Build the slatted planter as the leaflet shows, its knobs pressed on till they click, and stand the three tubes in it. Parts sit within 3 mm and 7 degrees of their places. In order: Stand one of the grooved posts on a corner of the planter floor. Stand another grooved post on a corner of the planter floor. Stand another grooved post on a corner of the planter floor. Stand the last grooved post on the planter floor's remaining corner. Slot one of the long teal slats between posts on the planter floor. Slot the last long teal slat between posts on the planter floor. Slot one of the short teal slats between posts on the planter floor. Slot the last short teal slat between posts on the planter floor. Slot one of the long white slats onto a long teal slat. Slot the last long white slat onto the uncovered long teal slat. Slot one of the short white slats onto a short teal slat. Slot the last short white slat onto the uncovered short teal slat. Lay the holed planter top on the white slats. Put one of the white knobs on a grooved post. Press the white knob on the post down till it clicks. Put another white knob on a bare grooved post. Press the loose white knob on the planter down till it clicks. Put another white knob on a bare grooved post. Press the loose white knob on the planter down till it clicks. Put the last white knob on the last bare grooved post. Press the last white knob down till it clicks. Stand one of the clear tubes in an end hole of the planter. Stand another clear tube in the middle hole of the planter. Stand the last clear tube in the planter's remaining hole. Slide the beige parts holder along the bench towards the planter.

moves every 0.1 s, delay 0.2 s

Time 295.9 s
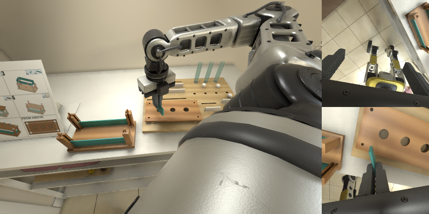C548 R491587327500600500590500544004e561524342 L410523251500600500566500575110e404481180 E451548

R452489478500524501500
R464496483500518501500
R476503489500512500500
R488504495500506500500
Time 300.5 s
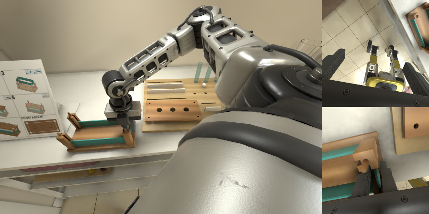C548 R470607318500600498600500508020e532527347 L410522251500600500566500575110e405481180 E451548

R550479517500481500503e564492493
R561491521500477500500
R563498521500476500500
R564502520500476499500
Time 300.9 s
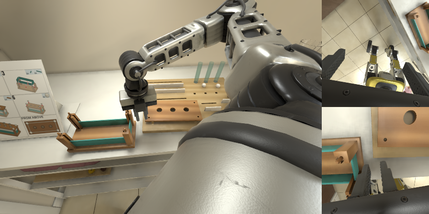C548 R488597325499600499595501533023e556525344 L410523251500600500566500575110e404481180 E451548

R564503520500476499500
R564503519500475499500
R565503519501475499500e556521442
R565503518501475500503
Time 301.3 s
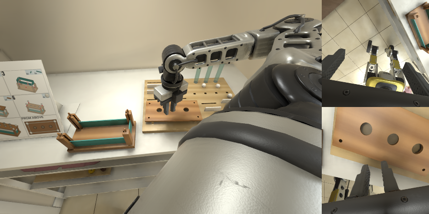C548 R519598334500600499574501567023e587533326 L410523251500600500566500575110e404481180 E451548

R565503517500475500500
R566503516500475499500
R566502516501475499500e519504450
R566502516501475499500e514502456
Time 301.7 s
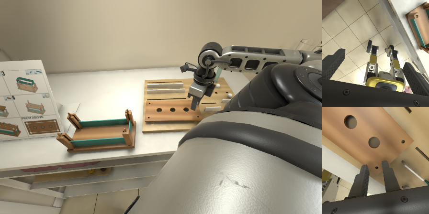C548 R546599340500600499546501589026e603538300 L410523251500600500566500575110e404481180 E451548

R565502515500475500500e510499463
R564502513500476500503e506495472
R562503512501477500500e504494478
R549505509501481499500e502496487
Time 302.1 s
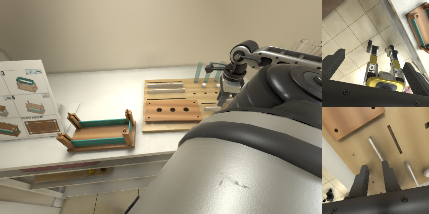C548 R571600345499600499517501599029e607537284 L410523251500600500566500575110e405481180 E451548

R534508506500487499500e501500493
R517506504500492499500
R506503501
hold
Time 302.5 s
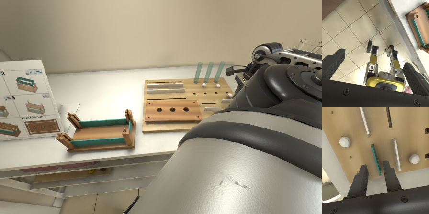C548 R586602348500600500496500600029e608537280 L410523251500600500566500575110e404481180 E451548

hold
R500512500500500500492
R500524500
R499527501e499508503
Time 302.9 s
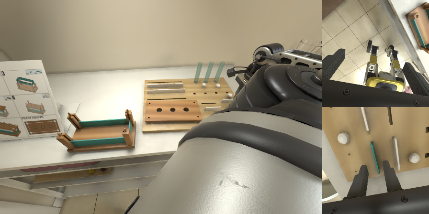C548 R587604348500600500495500600021e608537280 L410523251500600500566500575110e405481180 E451548

R499522500e499508502
R500513500
R500505500500500500479
hold
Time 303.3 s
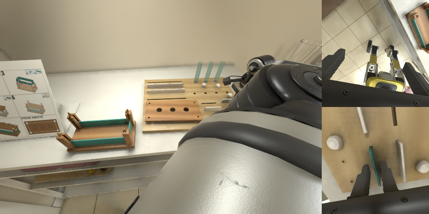C548 R587613348500600500495500600021e608539282 L410522251500600500566500575110e405481180 E451548

hold
hold
R500498500
R500487500
R497474499500501500500
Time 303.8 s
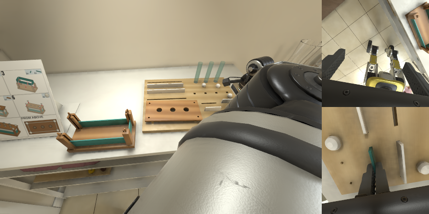C548 R587613348500600500495500600004e608539282 L410522251500600500566500575110e405481180 E451548

R481467496500505500500e501495497
R463467492500510500500
R448475490500514500500
R440484488500515500500e497501520
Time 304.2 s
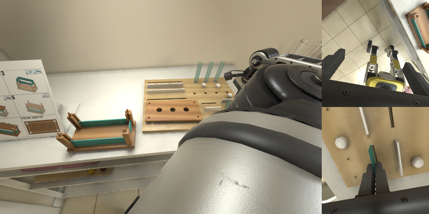C548 R581603347500600500500500600004e608537281 L410522251500600500566500575110e404481180 E451548

R437489487500516501500e494503528
R437490486500517501500e491502535
R437491486500517501500e486500543
R437490487500517500500e482498550
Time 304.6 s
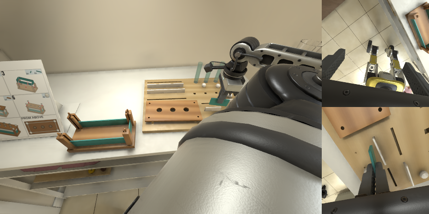C548 R556595342500600500522499597004e606537292 L410523251500600500566500575110e405481180 E451548

R437490487499517500500e474493557
R437490487499517501500e465489559
R436490487500517501500e458488558
R437490487500517501500
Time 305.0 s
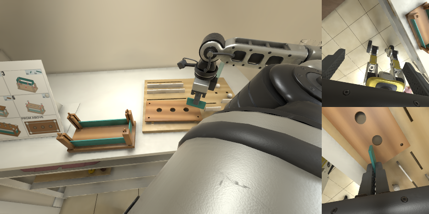C548 R526591336501600500548500588004e595534316 L410523251500600500566500575110e405481180 E451548

R437490487500517500500
R436491487500517500500
R436490487500517501500
R436490487500517501500
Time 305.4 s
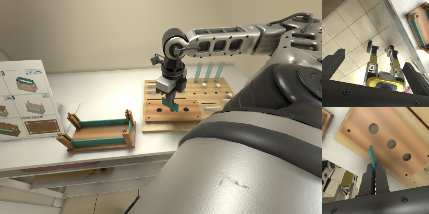C548 R499587330501600500568499574004e570527338 L410523251500600500566500575110e405481180 E451548

R437490487500517501500
R437490486500516501500e431484509
R437490486500516501500
R436489487500517500500
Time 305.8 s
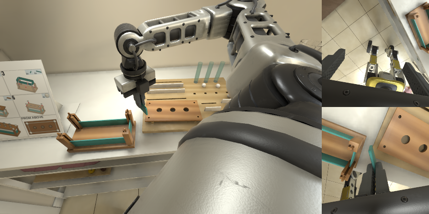C548 R472582325500600500583500555004e540520347 L410523251500600500566500575110e405481180 E451548

R436489487500517501500
R437490487500516501500
R437490487500516501500
R438492487501516500500
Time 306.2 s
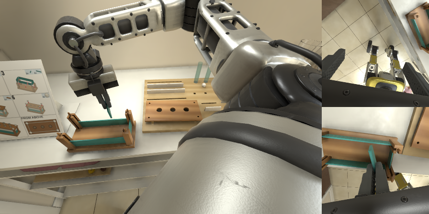C548 R445578320500600500594500533004e513516343 L410522251500600500566500575110e405481180 E451548

R440499487501515500500
R446508489500514501500
R464518494500510501500
R482523498
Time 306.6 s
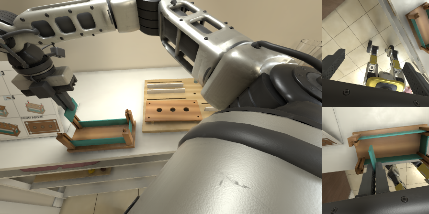C548 R422576315501600500599499514004e489517331 L410522251500600500566500575110e405481180 E451548

R494517501501501501500
hold
hold
hold
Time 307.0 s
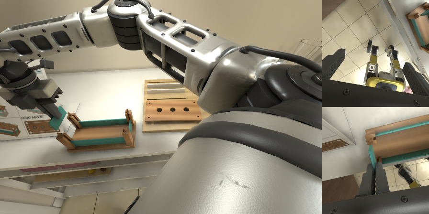C548 R415583313500600500600500507004e485521328 L410522251500600500566500575110e405481180 E451548

hold
R500502500
R501505500
R501506500
R500506500
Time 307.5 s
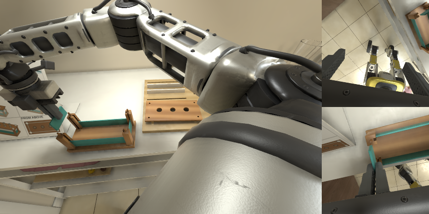C548 R415585314500600500600500507004e485522329 L410522251500600500566500575110e405481180 E451548

R500506500
R500506500
R500505500
R500506500
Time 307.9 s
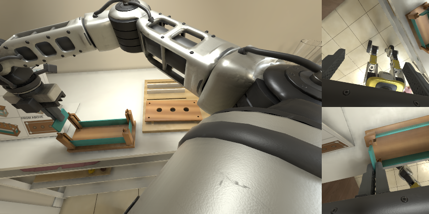C548 R415587314500600500600500507004e485523329 L410522251500600500566500575110e405481180 E451548

R500506500
R500506500
R500505500
R500504500
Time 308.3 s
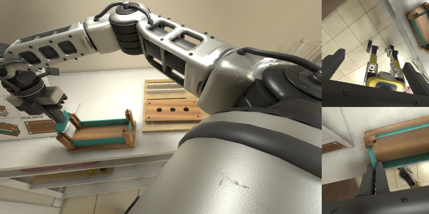C548 R415589314500600500600500507004e485524329 L410522251500600500566500575110e405481180 E451548

hold
hold
R500512500
R500525500
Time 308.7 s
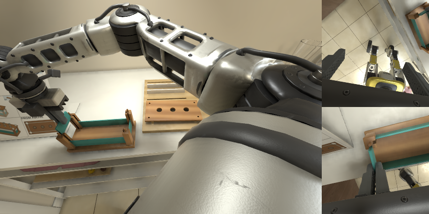C548 R415591314500600500600500507004e485525329 L410522251500600500566500575110e405481180 E451548

R500532500
R500531500
R500528499
R500523500
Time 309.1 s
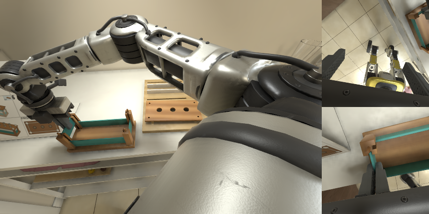C548 R415602314500600500600500507004e484531328 L410522251500600500566500575110e405481180 E451548

R500514500
R500506500499500500516
hold
R500500500500500500500
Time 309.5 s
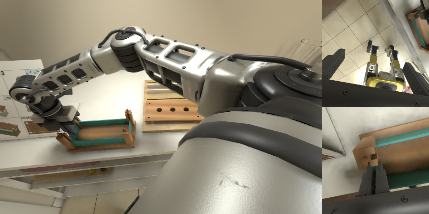C548 R415609314500600499600500507020e483535327 L410522251500600500566500575110e405481180 E451548

hold
R501497500e499493500
R503480502500498500500e505485505
R508462506500496500500e511477511 Le500500499
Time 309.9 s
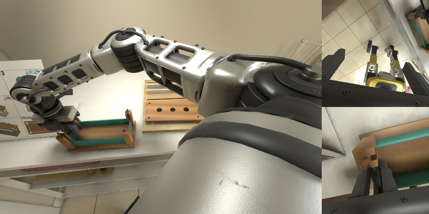C548 R415608314500600500600500507020e483534327 L410523251500600500566500575110e405481180 E451548

R521455515500490500500
R534459525500484500503
R545471533500479499500
R550485536500476499500
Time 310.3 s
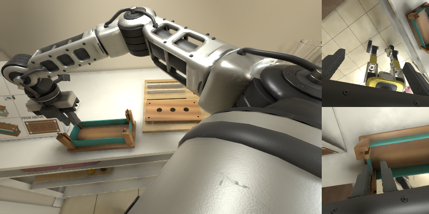C548 R424592320500600500598500521023e493524335 L410523251500600500566500575110e405481180 E451548

R552496538500475499500
R553503538499474500500
R554506538499474500500
R553508538500474499503
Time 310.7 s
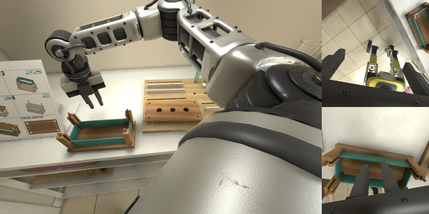C548 R445589335500600500584500554023e516522345 L410523251500600500566500575110e405481180 E451548

R553508538500475499500
R553508538500475500500e550504501
R553508538500474500500e548503497
R552508538501474500500e545505494
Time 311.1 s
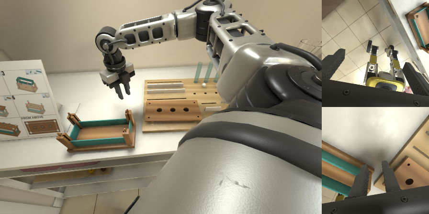C548 R471593353500600499555501584026e539526347 L410523251500600500566500575110e404482180 E451548

R552508537500474499500e541508492
R552507538500474500503e538505490
R551508537500475500500
R548508534501476500500
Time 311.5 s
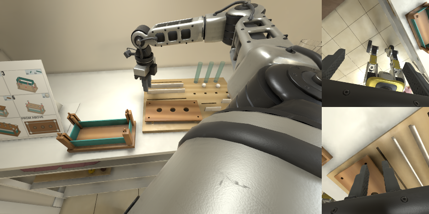C548 R493596369500600500520500598029e558527344 L410523251500600500566500575110e405481180 E451548

R537509526500481499500
R524510517500488499500
R511507509501494500500
hold
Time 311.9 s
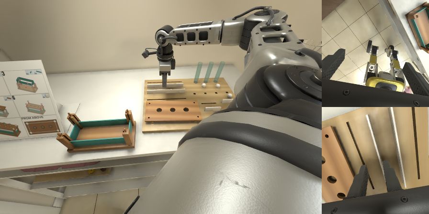C548 R507600379500600500497500600029e566529340 L410523251500600500566500575110e405481180 E451548

hold
hold
R499515500499500500491
R500529500
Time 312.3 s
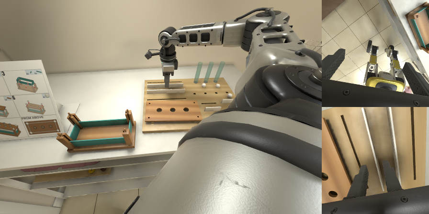C548 R508600379500600501496499600029e567529340 L410523251500600500566500575110e405481180 E451548

R500533500
R500526500
R500516500
hold
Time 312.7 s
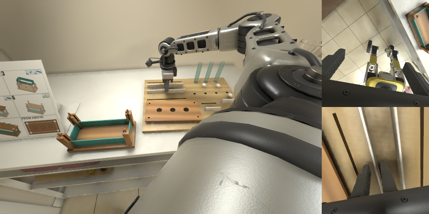C548 R508612379500600499496501600020e564531341 L410523251500600500566500575110e405481180 E451548

R500501500
R500500500500500500480
hold
hold
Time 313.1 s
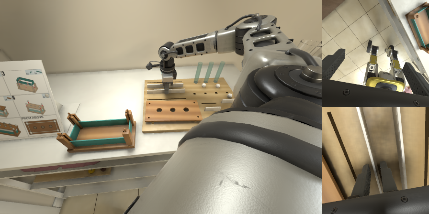C548 R508614379500600500496500600004e563532342 L410523251500600500566500575110e405481180 E451548

hold
R500498500
R499487499
R495476496
R481474485
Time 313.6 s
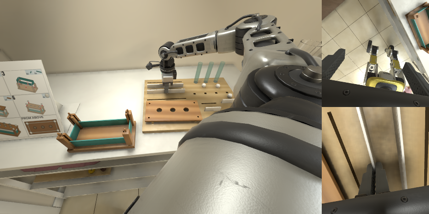C548 R508612379500600500496500600004e564531341 L410523251500600500566500575110e405481180 E451548

R467477474e489492505 Le500500501
R459481468e481491507
R458482466500499500500
R459483465
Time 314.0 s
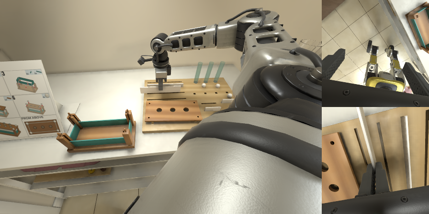C548 R496602370500600500496500600004e560528343 L410523251500600500566500575110e405481180 E451548

R458483466
R457483466
R457483466
R458482466500499500500e461490504
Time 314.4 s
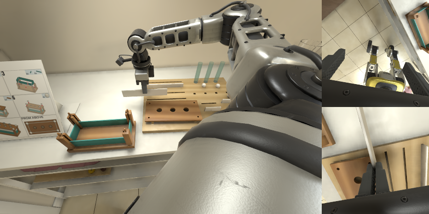C548 R475593353500600500495500600004e548526346 L410523251500600500566500575110e405481180 E451548

R458483466e458487501
R458483466
R459483467
R459482467
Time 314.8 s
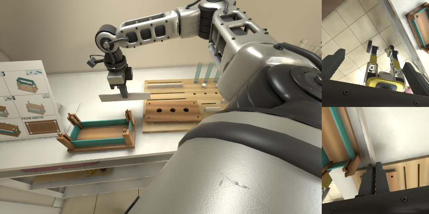C548 R458585339500600500494500600004e531521347 L410522251500600500566500575110e405481180 E451548

R460486468500499500500
R469497475
R480507484
R491508493
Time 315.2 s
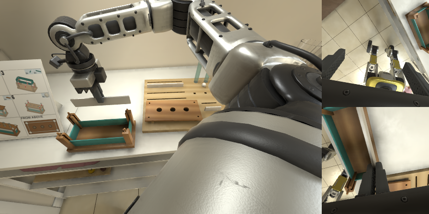C548 R444581328501600500493500600004e513518344 L410522251500600500566500575110e405481180 E451548

hold
R500500500
hold
hold
R500503500
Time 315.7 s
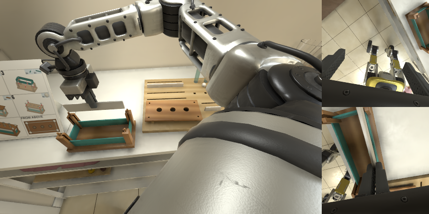C548 R441583326500600500493500600004e510519343 L410522251500600500566500575110e405481180 E451548

R500505501
R500506501
R501506500
R501506500
R500506500
